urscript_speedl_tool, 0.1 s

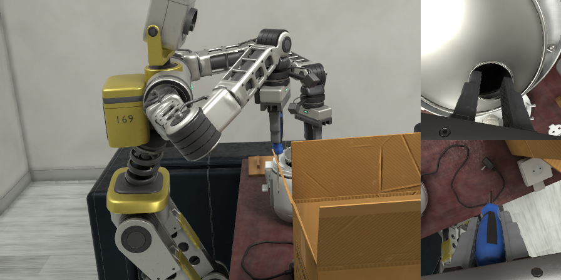R 120 454 1295, 0 100 0, -29 0 -96, 24. L 256 618 1654, 0 100 0, -50 0 86, 24. Base. Camera 817, -2 33 94, 100 7 0

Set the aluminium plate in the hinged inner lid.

speedl(in_tool([0.000, 0.000, 0.000, 0.00, 0.00, 0.00]), a=5) # right
rq_move(255) # right
speedl(in_tool([0.005, 0.000, 0.022, -0.01, 0.04, -0.04]), a=5) # left
rq_move(179) # left
set_base([0.000, 0.000, 0.00])
